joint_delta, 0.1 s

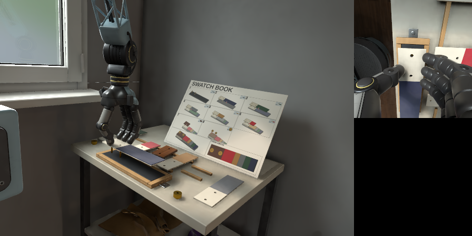R joints -25 44 -4 108 6 29 26, 646 233 879, -1 -1 -100, 99 -17 -1, 33, tips 0 -29 176, 30 27 178, 0 27 178, -30 27 178. Torso joints 569. Camera 70 -338 1158, 83 50 -24, 53 -84 9

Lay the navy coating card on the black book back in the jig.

R506504505501505492498485t500520493i500490497m500490496r500490497
